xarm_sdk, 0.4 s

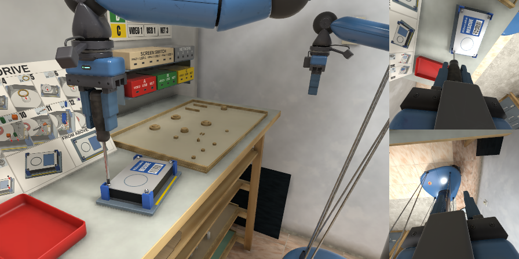R 221 -225 150, 1 0 -100, -5 -100 0, 45. L 634 424 182, 0 0 -100, -100 -5 0, 30. Base. Camera 300 830 360, 31 -88 -36, -94 -34 2
right.set_servo_cartesian([221.4, -225.2, 150.2, -179.9, -0.5, -3.1])
right.set_gripper_position(411)
left.set_servo_cartesian([633.8, 424.3, 182.4, -180.0, -0.2, -86.9])
left.set_gripper_position(273)
base.move(0.0, 0.0, 0.0)

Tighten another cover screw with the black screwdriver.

right.set_servo_cartesian([222.1, -224.8, 150.1, -179.9, -0.5, -3.1])
left.set_servo_cartesian([633.9, 424.3, 184.5, -180.0, -0.2, -86.5])
left.set_gripper_position(1)
base.move(0.2, 0.0, 0.0)
